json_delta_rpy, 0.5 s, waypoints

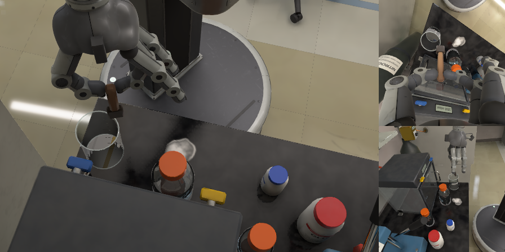R 226 -417 263, 22 -12 -97, 55 83 2, 10, tips 0 -20 158, 30 99 175, 0 13 160, -30 99 175. Camera 547 -603 920, -27 31 -91, 72 70 3

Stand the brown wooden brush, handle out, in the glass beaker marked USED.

{"arm": {"position": {"x": -29.2, "y": -37.6, "z": -14.8}, "rotation": {"roll": -1.7, "pitch": -5.2, "yaw": -6.8}, "grip": 0.00, "thumb": {"thumb_x": 0.0, "thumb_y": 4.6, "thumb_z": -2.1}, "index": {"index_x": 0.0, "index_y": 0.6, "index_z": -0.3}, "middle": {"middle_x": 0.0, "middle_y": -7.4, "middle_z": -4.0}, "ring": {"ring_x": 0.0, "ring_y": 0.5, "ring_z": -0.3}}}
